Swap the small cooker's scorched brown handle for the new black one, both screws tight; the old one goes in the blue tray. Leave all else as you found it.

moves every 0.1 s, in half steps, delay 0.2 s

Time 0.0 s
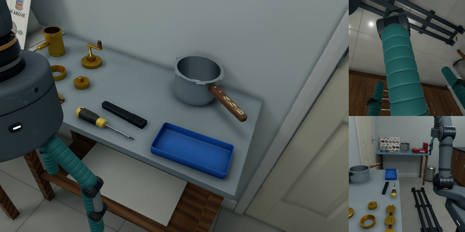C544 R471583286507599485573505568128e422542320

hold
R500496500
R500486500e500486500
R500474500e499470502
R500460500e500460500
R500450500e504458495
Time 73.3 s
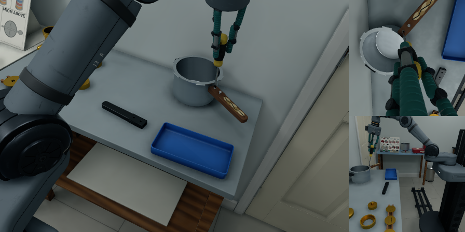C544 R544585405514597519553509416031e493525350

R502502501485390477500
R502502501485390477500
R501502503483388476500
R502502501483388476500
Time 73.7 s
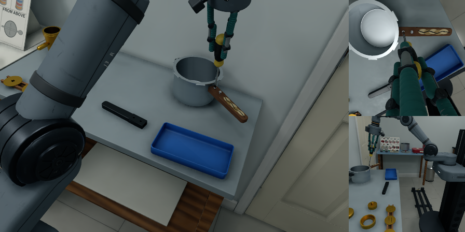C544 R544585405513597520598490483031e495523348

R502502501485388477500
R502502501484388478500
R502502501484388478500
R502502501484388478500
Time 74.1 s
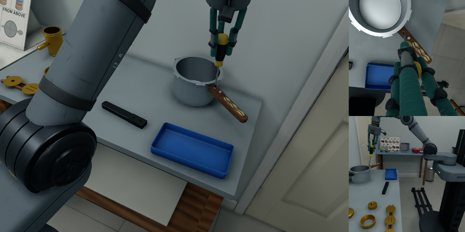C544 R544585405514597519575477562031e497521346

R502502501486396479500
R499502502491436486500
R500502500496478494500
hold
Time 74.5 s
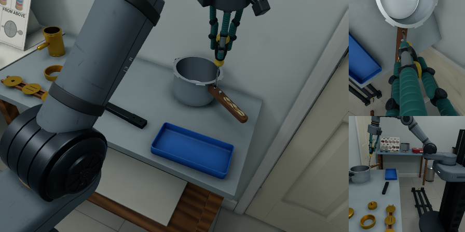C544 R544585405513597519506480598031e500522345

hold
R502494501
R502488501501508503500
R500486500506546510500
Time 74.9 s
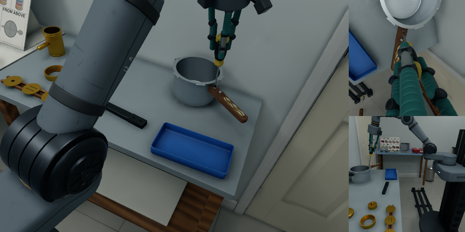C544 R544585405514597519502481598031e499521344

R497492501512588515500e486500511
R499498502515610519500e483500511
R499500502516612522500
R500500500516612522500
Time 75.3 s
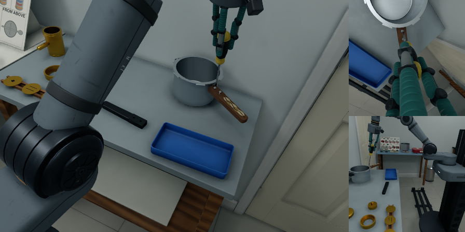C544 R544583405514597519545477586031e499522345

R501500498516612522500
R500500500516610522500
R499500502516610522500
R500500500516612522500
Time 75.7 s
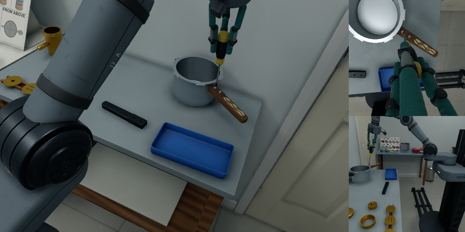C544 R544583405514597519596482521031e496522347

R500498500516612522500
R500498500516612522500e491516513
R500500500516612522500
R498500499516612522500
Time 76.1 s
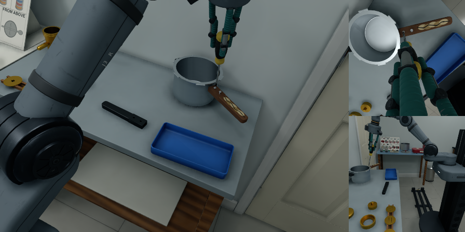C544 R544583405514597519581500442031e495524348

R500500500514612521500
R500500500514612521500
R500500500516612522500
R500500500516610522500
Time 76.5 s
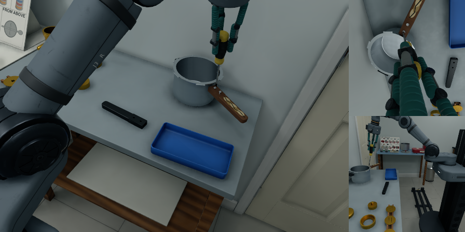C544 R544583405514597519510517402031e494527351

R500498500516612522500e503526513
R500500500516612522500
R500500500516612522500
R500500500514612521500
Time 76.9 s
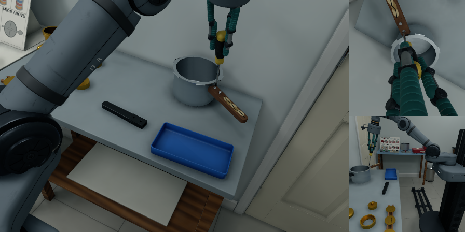C544 R544583405514597519432523431031e494531353

R500500500514612521500
R500500500516610522500
R500500500516610522500
R500500500516612522500
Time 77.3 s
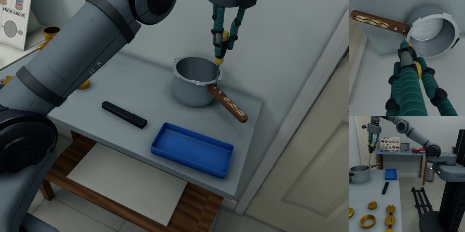C544 R544583405514597518401515497031e494535355

R500502500514604521500
R498508499509566514500
R499512497503516504500
R499510497493458492500
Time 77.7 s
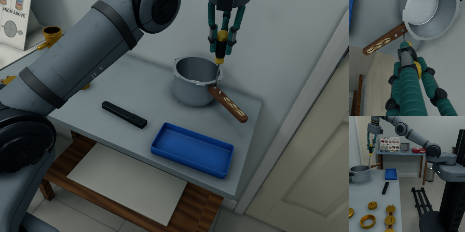C544 R544583405514597518434495575031e496540356

R498506499487412482500
R498506499484392478500
R498506499481388479500
R500504500481388479500
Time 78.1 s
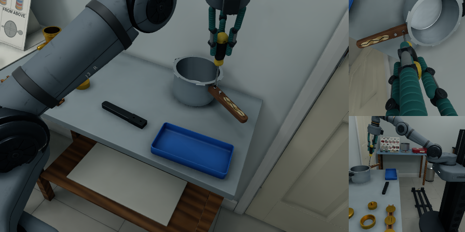C544 R544584405515597519410505544031e494539356

R502504501481388479500
R501506498483388480500
R501504498482388477500
R500504500482388477500
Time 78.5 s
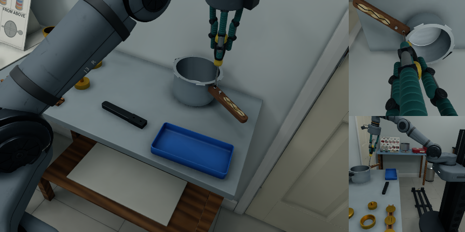C544 R544585405514597519410521462031e493534354

R500504500482388477500
R503504499483388480500
R503504499483390480500
R501504498482388477500e502490496
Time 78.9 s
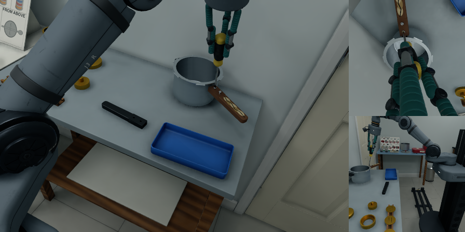C544 R544585405515597519472523407031e492529352

R500504500482388477500
R500504500482388477500
R502504501482390477500
R503504499484390478500
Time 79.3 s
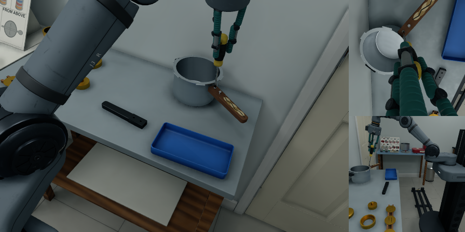C544 R544585405514597519553509416031e493526350

R503504499482388477500
R502502501482388477500
R502502501482388477500
R503502499482388477500
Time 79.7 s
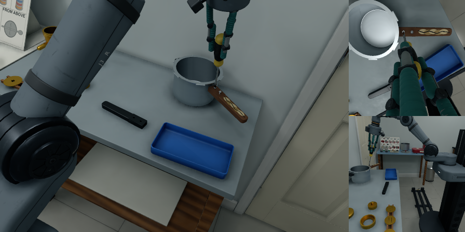C544 R544585405514597519598489483031e494523348

R503504499484388478500
R503504499484388478500
R500504500482388477500
R500504500482388477500e503500499
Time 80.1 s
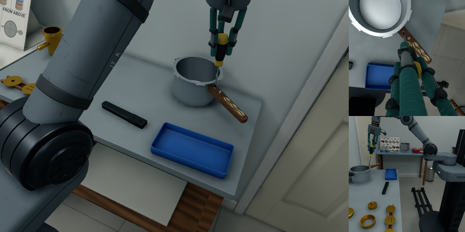C544 R544585405513597519575477562031e496522346

R500504500484396478500
R500504500490436488500
R502504501496478495500
hold
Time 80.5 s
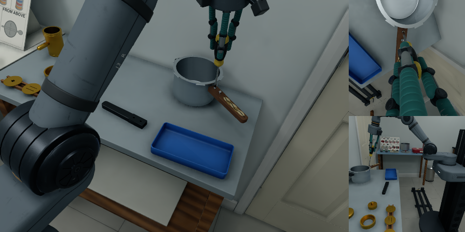C544 R544585405514597519506480598031e497521345

hold
R500494500
R502488501499508502500
R502486501506546510500
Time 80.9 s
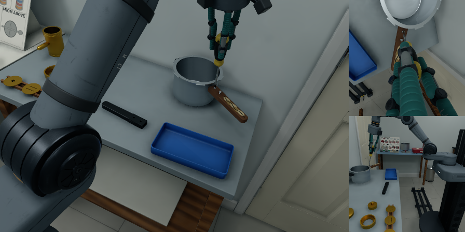C544 R544585405514597519502481598031e498521345

R500492500514588516500
R499498502517608520500
R499500502516612522500
R500500500516612522500
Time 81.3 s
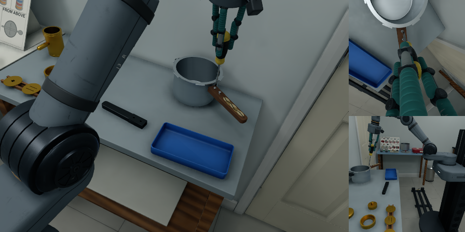C544 R544583405514597519545477586031e498522346

R500498500516612522500
R500498500516612522500
R500500500516610522500e491514513
R500500500516610522500
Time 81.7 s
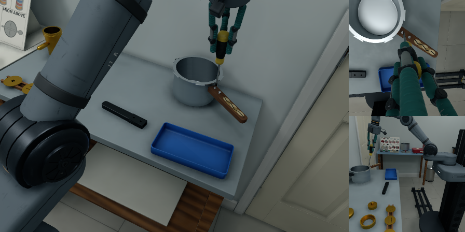C544 R544583405514597519596482521031e496522347

R497500501514612521500
R500500500514612521500
R502500501516612522500
R500500500518612523500
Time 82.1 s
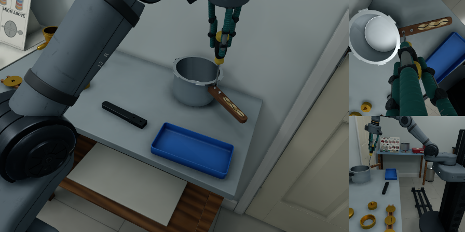C544 R544583405514597519581499441031e494525349

R500498500516612522500
R498498499516612522500
R500500500516610522500e498522513
R500500500516610522500
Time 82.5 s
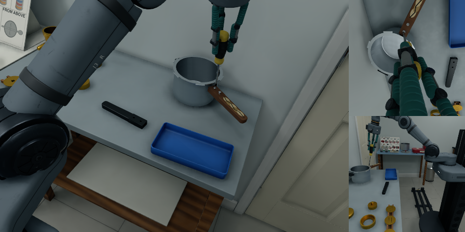C544 R544583405514597519509518402031e494528351

R500500500514612521500
R500500500514612521500
R500500500516612522500
R500500500516612522500
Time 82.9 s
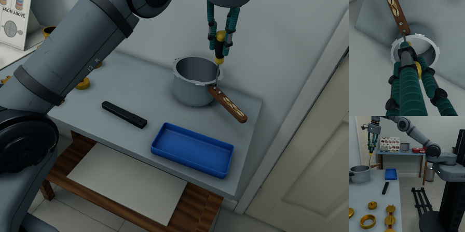C544 R544583405514597519432523431031e494532353

R500500500516612522500e510526512
R500500500516612522500
R500500500515612523500
R500500500515610523500e511510505
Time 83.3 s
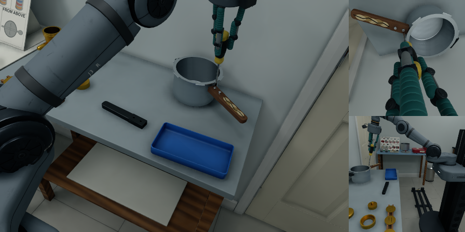C544 R544583405515597519401513508031e494537355

R501502498514604521500e504504502
R498506499509564514500
R496512498501516503500e488496496
R498512499494458490500e483488494
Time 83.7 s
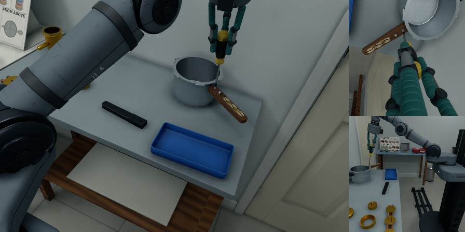C544 R544583405514597518434495575031e496540356

R498506499489412483500e487482491
R500506500483392480500
R500504500483388480500
R500506500483388480500
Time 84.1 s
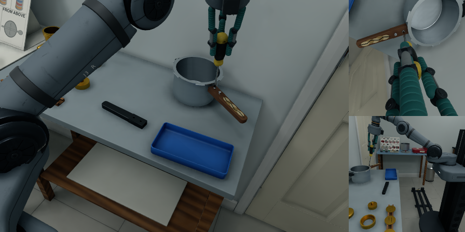C544 R544584405515597519410505544031e494538355

R500506500483388480500
R500506500481388479500e498486495
R500506500481388479500
R500504500484388478500
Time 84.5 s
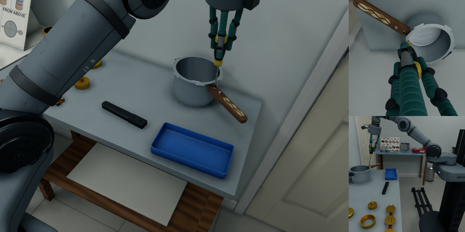C544 R544584405515597519410521462031e493533353

R501504498484388478500
R501504498483388480500
R502504501481388479500
R502504501482388477500
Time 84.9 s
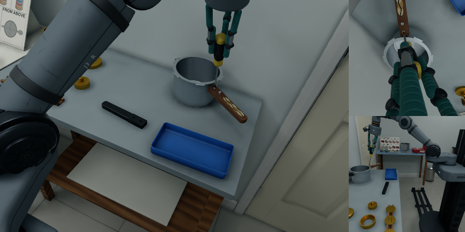C544 R543585405515597520472523407031e492528351

R501504498482390477500e502492496
R503504499482388477500
R503504499482388477500
R503504499484388478500
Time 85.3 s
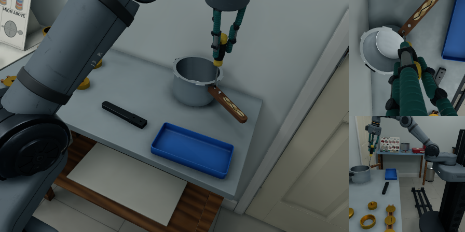C544 R543584405514597520553509416031e493525350

R503504499484390478500
R502504501482390477500
R502504501482388477500
R503504499482388477500
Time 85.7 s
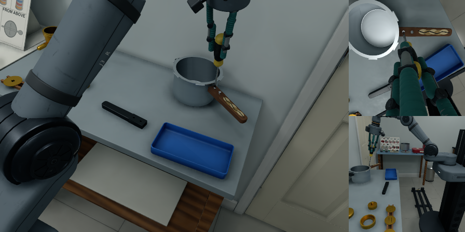C544 R543585405514597520598490483031e494523348

R503504499484388478500
R502504501484388478500
R502504501482388477500
R502504501482390477500
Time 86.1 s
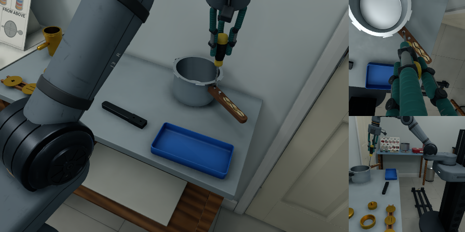C544 R544584405513597519575477562031e496521346

R502504501486396479500e501498498
R503504499491434486500
R499504502496476495500
hold
